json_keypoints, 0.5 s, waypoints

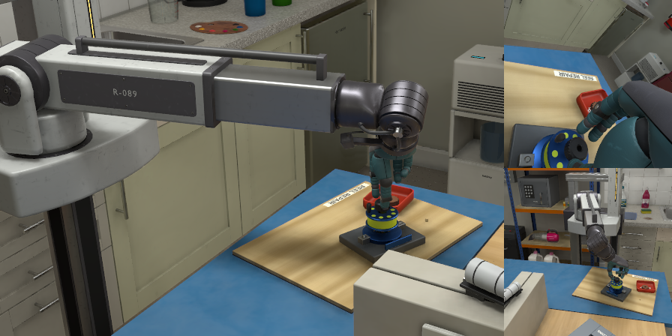R 589 293 105, 1 0 -100, -63 77 -1, 29, tips 15 25 122, 24 68 123, 6 69 123, -8 31 78, -18 32 70. Camera 1248 -819 751, -59 69 -41, 77 63 -6
{"arm": {"points": [587.9, 293.9, 224.7, 604.6, 274.6, 104.9, 573.7, 312.3, 104.5], "thumb": [15.1, 25.0, 122.2], "index": [24.2, 67.9, 123.2], "middle": [5.9, 69.4, 122.8], "ring": [-8.4, 31.2, 78.1], "little": [-18.4, 31.9, 70.1]}}

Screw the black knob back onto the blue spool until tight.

{"arm": {"points": [588.1, 294.5, 212.0, 597.3, 285.0, 92.1, 580.3, 302.3, 91.9], "thumb": [16.1, 38.5, 119.4], "index": [23.3, 58.4, 122.1], "middle": [5.8, 61.3, 121.8], "ring": [-8.4, 30.2, 74.1], "little": [-17.4, 31.9, 67.1]}}
